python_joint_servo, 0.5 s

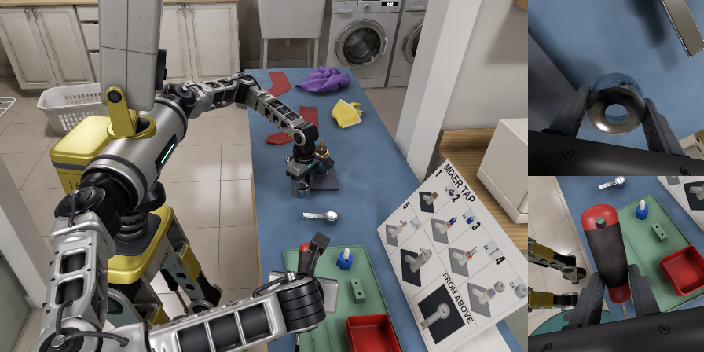R joints 102 66 -98 96 -45 70 -66, 448 -211 274, 1 71 -71, 100 0 1, 29. L joints 57 67 -72 107 74 -81 7, 398 322 58, 0 0 -100, -54 -84 0, 57. Torso joints 451. Base. Camera 456 -670 882, -14 77 -62, 98 18 0
right.servo_j([1.778, 1.149, -1.718, 1.680, -0.782, 1.224, -1.160])
right.gripper.move(0.029)
left.servo_j([0.992, 1.162, -1.262, 1.864, 1.293, -1.420, 0.115])
left.gripper.move(0.057)
torso.move(0.451)
base.move(0.000, 0.000, 0.000)

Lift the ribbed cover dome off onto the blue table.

right.gripper.move(0.000)
left.servo_j([0.929, 1.118, -1.309, 1.826, 1.223, -1.327, -0.157])
left.gripper.move(0.048)
